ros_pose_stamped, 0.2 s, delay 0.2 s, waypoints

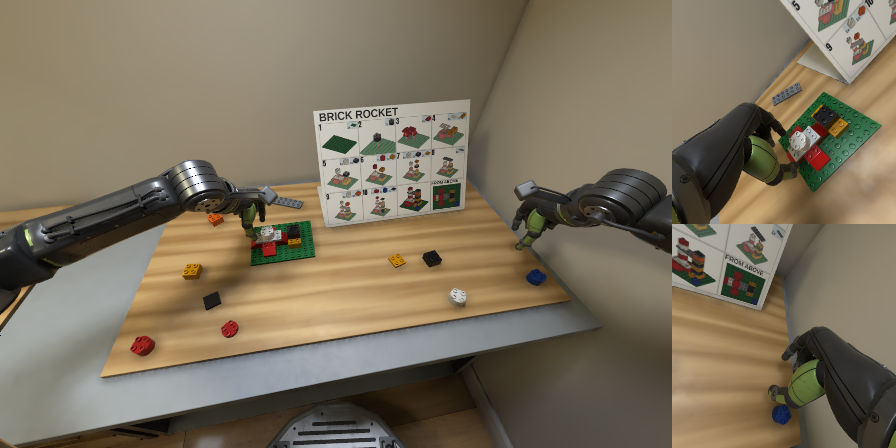R 460 -427 103, 0 1 -100, 94 -34 0, 27, tips 15 17 125, 15 76 125, 7 43 74, -10 40 66, -21 40 59. L 520 169 91, -1 -1 -100, -99 13 1, 29, tips 15 -17 124, 15 -77 125, 7 -44 72, -10 -41 63, -22 -40 57. Base. Head -2 46. Camera 103 -5 524, 69 -2 -72, -3 -100 0
right_pose: {position: {x: 0.4603, y: -0.4269, z: 0.1032}, orientation: {x: -0.820, y: -0.573, z: -0.006, w: 0.005}}
right_gripper: {position: 0.0273}
right_thumb: {thumb_x: 0.0149, thumb_y: 0.0174, thumb_z: 0.1245}
right_index: {index_x: 0.0149, index_y: 0.0762, index_z: 0.1252}
right_middle: {middle_x: 0.0066, middle_y: 0.0433, middle_z: 0.0738}
right_ring: {ring_x: -0.0098, ring_y: 0.0400, ring_z: 0.0658}
right_little: {little_x: -0.0213, little_y: 0.0396, little_z: 0.0590}
left_pose: {position: {x: 0.5197, y: 0.1688, z: 0.0908}, orientation: {x: 0.658, y: -0.753, z: -0.001, w: 0.006}}
left_gripper: {position: 0.0286}
left_thumb: {thumb_x: 0.0145, thumb_y: -0.0165, thumb_z: 0.1242}
left_index: {index_x: 0.0146, index_y: -0.0766, index_z: 0.1253}
left_middle: {middle_x: 0.0066, middle_y: -0.0437, middle_z: 0.0715}
left_ring: {ring_x: -0.0097, ring_y: -0.0407, ring_z: 0.0628}
left_little: {little_x: -0.0221, little_y: -0.0401, little_z: 0.0566}
base: {forward: 0.0000, left: 0.0000, turn_left: 0.000}
head: {pan: -0.034, tilt: 0.801}

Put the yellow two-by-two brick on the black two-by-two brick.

right_pose: {position: {x: 0.4598, y: -0.4260, z: 0.1037}, orientation: {x: -0.820, y: -0.573, z: -0.005, w: 0.004}}
right_gripper: {position: 0.0271}
right_thumb: {thumb_x: 0.0149, thumb_y: 0.0176, thumb_z: 0.1247}
right_index: {index_x: 0.0153, index_y: 0.0764, index_z: 0.1253}
right_middle: {middle_x: 0.0066, middle_y: 0.0434, middle_z: 0.0735}
right_ring: {ring_x: -0.0099, ring_y: 0.0402, ring_z: 0.0657}
right_little: {little_x: -0.0211, little_y: 0.0396, little_z: 0.0592}
left_pose: {position: {x: 0.4733, y: 0.2577, z: 0.0937}, orientation: {x: 0.685, y: -0.728, z: -0.001, w: 0.005}}
left_gripper: {position: 0.0273}
left_thumb: {thumb_x: 0.0147, thumb_y: -0.0157, thumb_z: 0.1241}
left_index: {index_x: 0.0144, index_y: -0.0763, index_z: 0.1253}
left_middle: {middle_x: 0.0066, middle_y: -0.0437, middle_z: 0.0740}
left_ring: {ring_x: -0.0097, ring_y: -0.0403, ring_z: 0.0652}
left_little: {little_x: -0.0218, little_y: -0.0399, little_z: 0.0578}
base: {forward: 0.0000, left: -0.0001, turn_left: 0.000}
